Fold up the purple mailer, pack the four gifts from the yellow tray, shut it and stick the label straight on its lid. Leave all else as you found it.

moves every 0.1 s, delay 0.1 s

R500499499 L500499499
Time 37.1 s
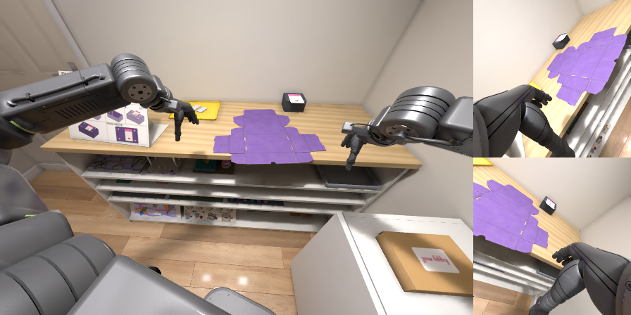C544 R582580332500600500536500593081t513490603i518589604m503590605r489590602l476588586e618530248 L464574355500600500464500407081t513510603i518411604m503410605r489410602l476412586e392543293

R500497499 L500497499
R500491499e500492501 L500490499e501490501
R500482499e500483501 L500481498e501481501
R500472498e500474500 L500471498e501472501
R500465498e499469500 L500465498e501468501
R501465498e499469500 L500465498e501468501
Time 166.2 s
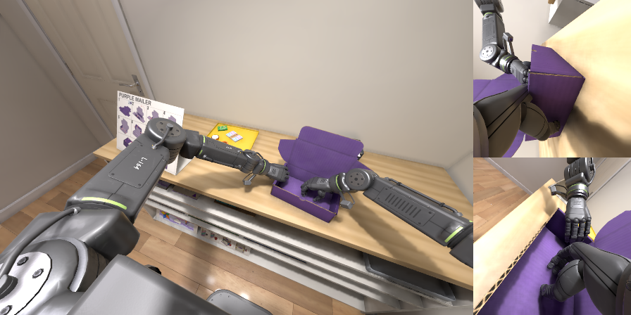C544 R577641337500600501421499561027t512520605i518561606m503558605r490559602l477561591e617578257 L551639360540577550414512550006t511469603i517451603m503451606r490449602l476447592e457566331

L501511502t502495499m500504499l501502500
Ri500495499 L501505503503501499500t501499500i500501500m500501500r500501500l500501500
Rt508498500 L501498503503501500500t500501500i500499500m500499500r500499500l500499500
Rt509499500 L501494502503501501500i500498500m500498500r500498500l500498500
L501489501501501503500t500502500i500497500m500498500r500497500l500498500
Rm500501500 L500483498495501506500t500502500i500497500m500498500r500497500l500497500
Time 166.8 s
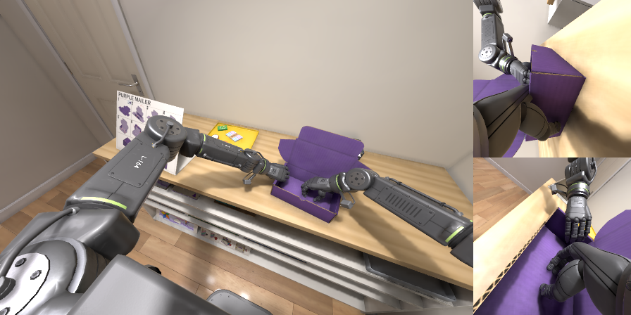C544 R577641336500600501421500561025t513520604i518557605m503558605r490559602l477561591e617577256 L550638359539577550414511550009t511471603i517450604m503449606r490448602l476446592e457564330

L499477496488501511500t500505500i500494500m500493499r500494500l500493499
Rt506500501i499501500 L498470495481502517500t501506501i500494501m500493499l501494499
L495466495475502521500t501506501e548438488
Ri499502501m500501501 L490462495472502525500t501504501m500498500l501499500e544450486
L486465497471502526500t501503501e534472488
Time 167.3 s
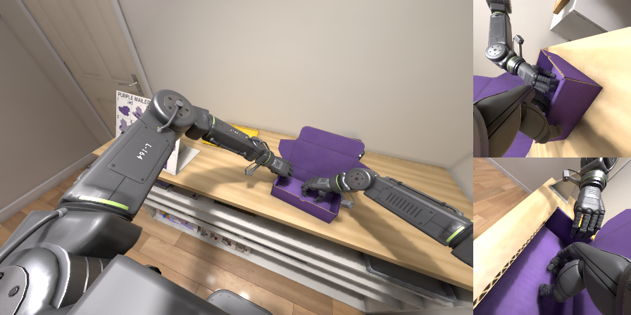C544 R577641336501600500421500561025t514520604i517556605m503559605r490559602l477561591e617577255 L550630357529589536414507551022t511477604i517443604m503442605r490441602l476439591e467546329

Rt505499501i500502501 L484477501473502524500e528495492
L486490505477501520500i501499501e523517498
Ri501503500 L490502505484500513500
L494509503
Ri501504500 L496513501
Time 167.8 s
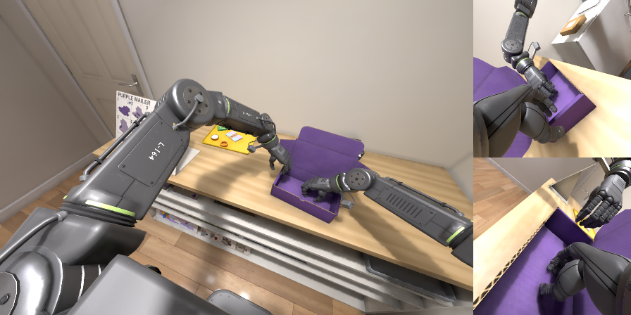C544 R577641336500600501421500561025t514520605i517556605m503559605r490559602l477561591e617577255 L544622356503600504415501552026t512480605i518441605m503441605r490441602l477439592e477543326

Rt504499501 L498514501e500516502
Ri500502501 L497515501e498518504
L497517502
hold
Rt504498500 Lm500499502
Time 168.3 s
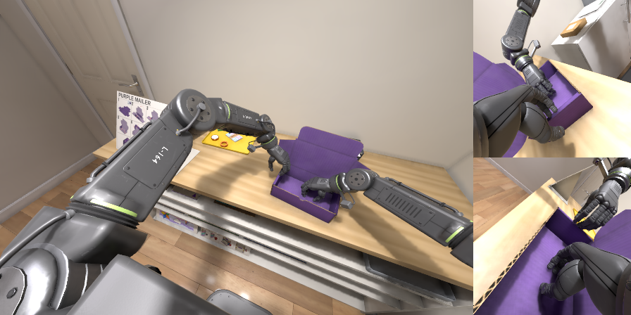C544 R577641336500600501421500561026t513521605i518560606m503559606r490559602l477561591e617577256 L544625357502600500414501552025t512480605i518442605m503442604r490441602l477439592e477548328

Li499498501
Rt504497501i500499500 Lm500498503
hold
Lm501498504
R499508499t505497501i501499500 L496512503t500504500i500493501m501493504r500496500l500496500
R499496499 L496501503t500509500i499486501m501486504r500491500l500491500e494500501
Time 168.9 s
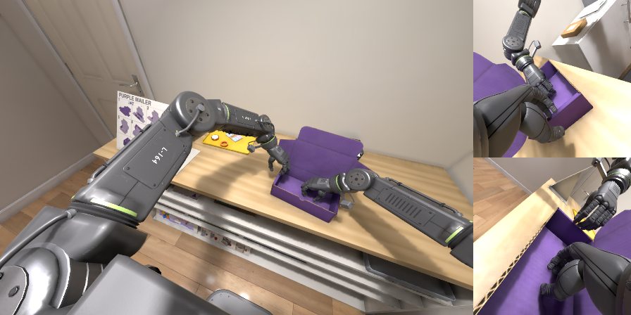C544 R577641337500600501421499562026t512521605i517560606m503559606r490559602l477561591e617578257 L544625357503600500414502552025t512480605i518442605m503442604r490441602l477439592e476549328

R499480499m500500499 L494488504500499503500t500515500i499478500m501481504r500488500l500486500e486494501
R499457499 L487474507500495502500t500517500i499472498m501473502r500486500l500485498e476486503
R497436494t499499500 L476463512501489501500t500514500i500486499m501473501r500487500l500489497e464481505
R491428480t496501499 L460460520501481500500i501498500m500490498e447481504
R483432465m500500501 L446465528501474500500m499503498e437488503
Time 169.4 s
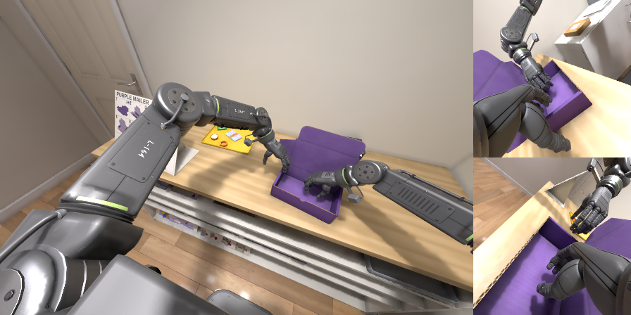C544 R576628334500600500421500561028t516518605i518559606m503559605r490559602l477561591e618572252 L539617358500600500411500546074t512500605i517415604m505413606r490422602l477421590e469545326

R476442451 L438471536500470500500m499507499e435494499
R471453441 L437476542500468499500i500502501m499505500e442496497
R468459434 L443480549500467499500i500501500e455501496
R470465435 L452484557500466499500e475505498
R476474449 L464490565500466500500
